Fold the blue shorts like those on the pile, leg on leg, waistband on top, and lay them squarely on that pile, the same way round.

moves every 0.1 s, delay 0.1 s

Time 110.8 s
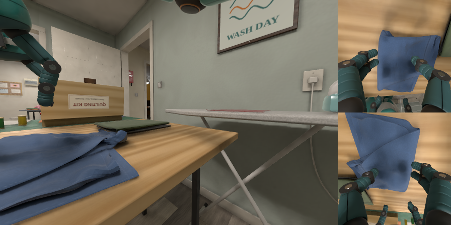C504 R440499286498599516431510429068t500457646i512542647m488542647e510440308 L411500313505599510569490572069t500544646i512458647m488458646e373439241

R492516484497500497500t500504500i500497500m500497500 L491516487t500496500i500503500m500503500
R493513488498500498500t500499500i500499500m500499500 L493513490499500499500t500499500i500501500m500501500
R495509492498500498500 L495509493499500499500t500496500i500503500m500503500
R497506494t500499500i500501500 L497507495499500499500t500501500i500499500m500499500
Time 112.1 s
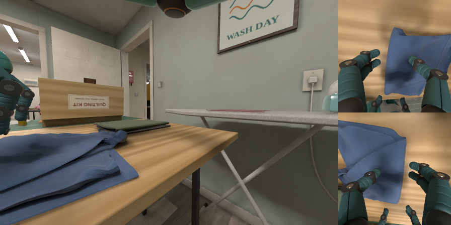C504 R436508279502599512430510429056t500463645i512537646m488536646e502445305 L407509307507599508569489572056t500537645i512463647m488464646e370443236

R496512496499501499500t500499500 L499514500500502500500t500501500
R496514497499502499500t500498500 L499515500t500502500m500499500
R497515497 L499515500500501500500e500502502
R498515498499502500500 L499515500500501500500e500501502
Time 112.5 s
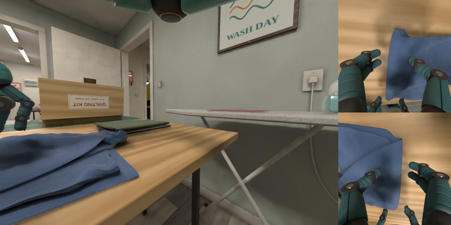C504 R435513277503599511429510430058t500462645i512537647m488537647e500449304 L407514307507599508570489570058t500538645i512463647m488463646e369445237

R498515498 L499515500500502500500e500503503
R499514499499501499500t500501500 L499516500500502500500t500499500i500501500m500501500e500504503
R500514500500501499500i500499500 L500514500
R500512500500501500500 L501512500500501500500
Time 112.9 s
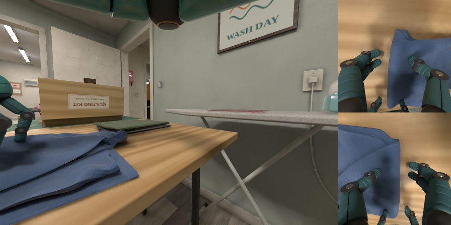C504 R434520277504599510428510432057t500462645i512537647m488537647e499452304 L406521307508599507572489569057t500537645i512464647m488464646e369446238

R501509500500501500500m500499500 L500509500
R501506500i500499500 L500506500500501500500
R500503500
L500503500t500500501
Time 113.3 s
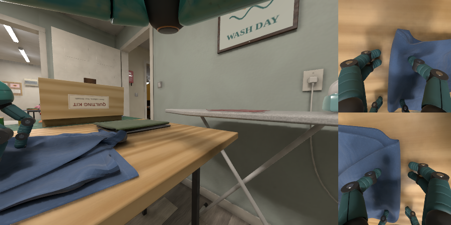C504 R434522277504599510427510432056t500463645i512536646m488536647e498453304 L406523307508599507573489568056t500537645i512464646m488464646e369447238

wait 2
R501502501t500502500i500498500m500498500 Lt500498500i500502500m500502500
R501503502t500507499i500495499m500495499 L501503501t500494499i500505500m500505500
R502503502500500499500t500514497i500489498m500489498 L501503502t500487498i500510499m500510499
R502502502t500518496i500486498m500486498 L501502502501500499500t500482496i500514498m500514498
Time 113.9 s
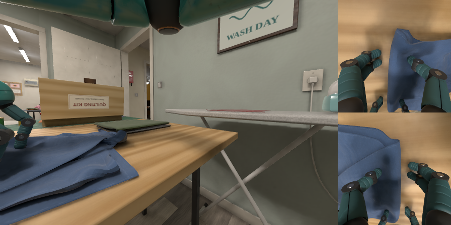C504 R435522278505599510427510432048t500467645i512533645m488532646e498454305 L407523308508599507573489568048t500532645i512467646m488468646e369447239

R501502501501500499500t500523494i500482497m500483497 L501502501t500479494i500517496m500517496
R501501501501500499500t500516496i500487498 L501502500501500499500t500485496i500512498m500512498
R501501501501500499500t500507499i500493499m500493499 L501501501501500499500t500509503i500495502m500494502
R501501501501500498500t500501502i500497501m500498501 L501500501501500499500t500514505i500492503m500491503
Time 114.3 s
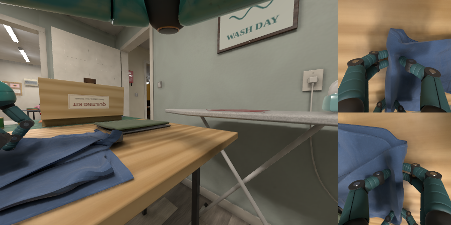C504 R435522278506599511427512432016t500485641i512518644m488518644e498453304 L408524308509599509573487567020t500517642i512480644m488480644e369447238

R502500501501500498500t500497503i500501502m500501502 L501501502501500498500t500516505i500490503m500490503
R502501502501500499500t500493503i500504502m500504502 L501501502t500510503i500498501m500497502
R502501502501500499500t500490503i500506502m500506502 L501502502501500499500t500499500i500501500m500500501
R501501502502500498500t500492503i500503501m500504501 L501502502502500498500t500491498i500505499m500505499
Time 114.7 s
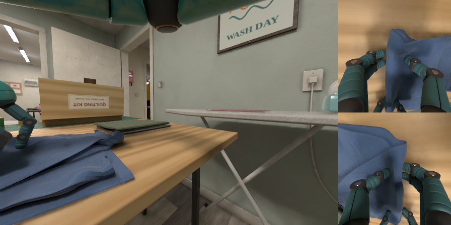C504 R436522279508599513428515433023t500481643i512521646m488521646e498453304 L408523309511599510572485567039t500530646i512474646m488473646e369447238

R501501502502500498500t500493503i500502501 L502502502502500498500t500482494i500511497m500511497
R502502503502501498500 L502502502502500498500t500482494i500513497m500513497
R502502503502501498500t500504499i500497500m500496499 L502501502502500498500t500476490i500518494m500518494
R502502503502500498500t500511496i500492498m500491497 L501500502502500498500t500481492i500516495m500516495
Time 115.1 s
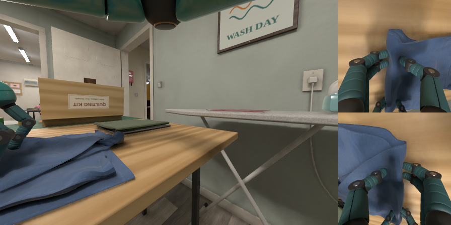C504 R437522279511598515428519434029t500476645i512522646m488523646e497452302 L409524309514598513572481567010t500512641i512485644m488485644e368448237

R502502502502500498500t500519493i500486496m500485496 L501501502503500497500t500487496i500512497m500512497
R502502502503500497500t500524489i500481493m500481493 L501502501503500497500t500492498i500508499m500507499
R501501501503500497500t500520491i500483494m500483494 L501502501502500497500t500493498i500507499
R501501501503500497500t500515493i500486495m500486495 L501502501502500497500t500493498m500506499
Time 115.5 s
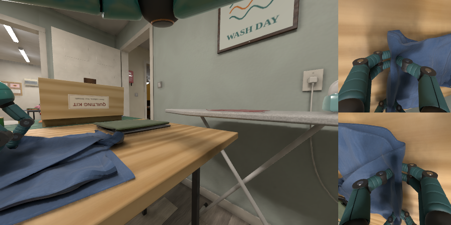C504 R437522280515597519428524434005t500490641i512512643m488512643e495452301 L409523310518597517571475566005t500510641i512488644m488488644e367449235

R502501502503500496500t500513495i500489497m500488497 L501502502503500496500
R502501502504500496500t500515493i500487496m500487496 L501502502504500496500t500490497i500508498m500508498
R502502501504500496500t500516492i500486495m500486495 L501502501504500496500t500488495i500510497m500510497
R502502501503500496500t500518491i500484494m500484494 L501502501504500496500t500485492i500513495m500513495
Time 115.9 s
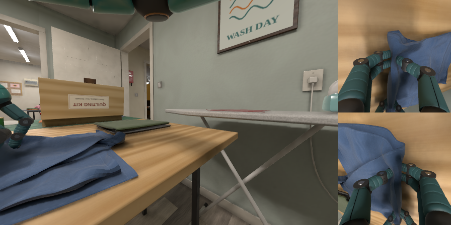C504 R438522280520595524430531436004t500490642i512511644m488511644e492452297 L410523311524595522569467564004t500510642i512488644m488489644e366450232

R501502501502500497500t500520490i500484493m500483493 L501502501503500497500t500483491i500515494m500514494
R500502501501500498500i500484493 Lt500481490i500516494m500515494
R501501501501500499500t500521489i500483493 L500502501501500499500t500479489i500517493m500516493
R501501501501500499500m500482493 Lt500479488i500518492
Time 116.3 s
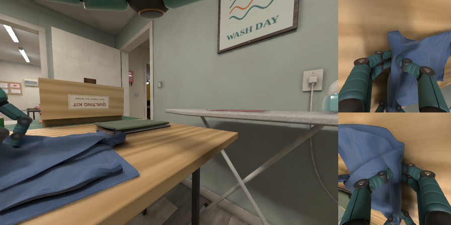C504 R438522281523594526431535437004t500490642i512511644m488511644e491452296 L410523311527593525568463563003t500510643i512489645m488490644e366450230

R501502501501500499500 L500502500501500499500m500517492
R500502500501500499500m500482492 Lt500479488
Ri500482492 L500502501500500499500
Rt500522488
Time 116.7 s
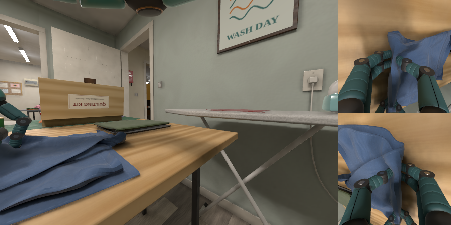C504 R438522281525593528431537438004t500490642i512511645m488511645e490452295 L410523311528592526568462563003t500509642i512489645m488490644e365450229

hold
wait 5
R501499501 L500501501
R501497501 L500498501
R501495501500500499500m500482492 L501495501
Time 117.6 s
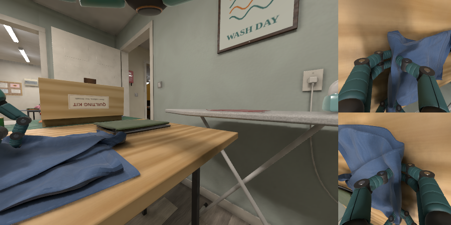C504 R438521281525593528431537438003t500490642i512510645m488511645e491451295 L410523311528592526568462563003t500509642i512489645m488490644e365450229

R501492501 L501492501
R501489501 L501489501501500499500
R501487502 L501487502
R502485502501500499500 L502484503
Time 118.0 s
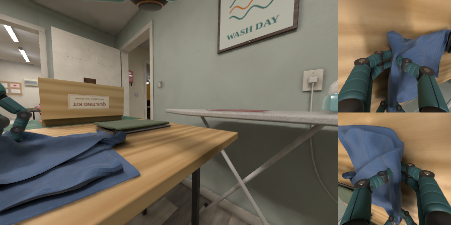C504 R439517281525593528432538438003t500490643i512510645m488511645e491449295 L411518311529592527567461563003t500509643i512489645m488490644e366450228

R502482502 L502482503
R503479503500500499500 L503480503501500499500
R504478504500500498500 L504478504e502493500
R505477505501500498500e505481496 L505476505501500499500e503491502
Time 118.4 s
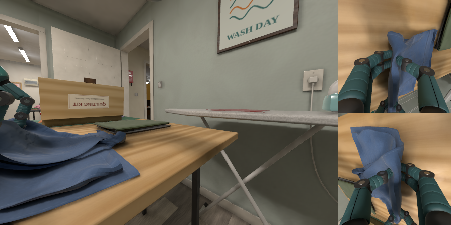C504 R440508283527592529432539438003t500490643i512510645m488510645e493444294 L412510313529591528567459562003t500509643i512489644m488490644e366447228

R505475506e507475494 L506475506501500499500
R507474508501500499500e508479497 L507475508501500499500
R508475509501501498500e509485500 L508475508501500499500
R508475509 L509475509501500499500
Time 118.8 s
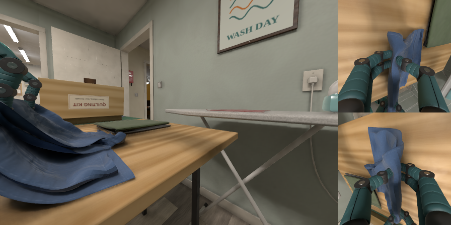C504 R443497286529591530433542439003t500490643i512510645m488510645e496436293 L415499316531591529566458562003t500510643i512489644m488490644e368444230

R509476509501500498500 L510476510501500498500t500478488
R510476511 L510477511
R511477512501500498500 L511477511501500499500
R512478512 L511477512501500499500i500518492
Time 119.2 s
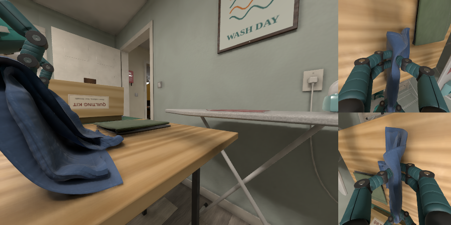C504 R448486291531590531434544439003t500490643i512510645m488510645e501430294 L420487321533590530565456561003t500509643i512489645m488490644e370441235

R511478512501500499500 L511477512501500499500
R511478512501500498500 L512478512501500499500
R511478512501500498500 L512478512502500499500e509489511
R511478511501500498500 L511477511502500499500t500478487
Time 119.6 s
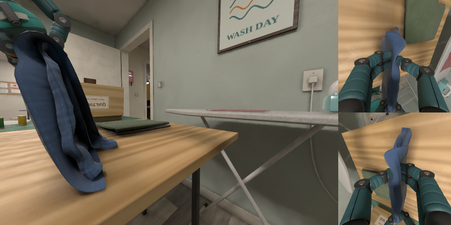C504 R453477296533589532435546440003t500490643i512510645m488510645e506426296 L425479326534589532565454561003t500509643i512489645m488490644e374438240

R510477510 L509477510501500499500
R508478509501500499500e508487495 L508479508501500498500
R507479508501500498500e507484491 L507479507
R505480505e505487491 L505480505
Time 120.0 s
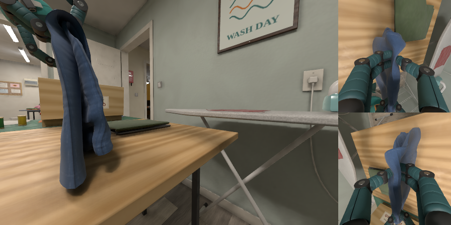C504 R456468300535588533436548440003t500490643i512510645m488510645e510420294 L429469330535588533564452560003t500510643i512489645m488490644e377434244

R504481504501500499500e504490493 L505482505501500499500
R504485504m500482492e503492494 L504485504
R503486504501500499500e503491492 L503486503
R502488503e502492492 L502488502
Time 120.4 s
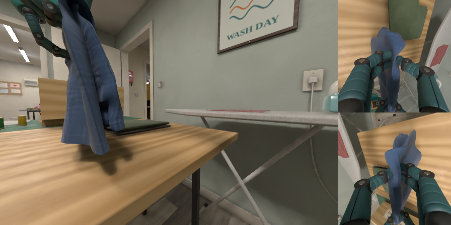C504 R458461302536587534436549441003t500490643i512510645m488510645e511416291 L430462332536587534564451560003t500510643i512489645m488490644e380432247

R502490501e501493493 L502490502501500499500
R501493501e501495495 L501493501
R501495501e500497497 L501495501
Re500498498
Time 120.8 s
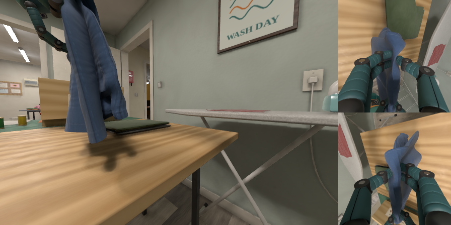C504 R459457302536587534436550441003t500490643i512510645m488510645e512414289 L431459333537587534563450559003t500510643i512489645m488490644e381431247

L500499500
hold
hold
hold
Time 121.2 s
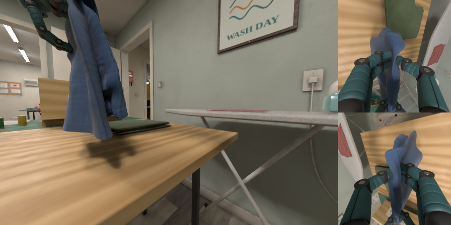C504 R459457302536587534436550441003t500490643i512510645m488510645e512414289 L431459333537587534563450559003t500510643i512489645m488490644e381431247

hold
hold
hold
hold
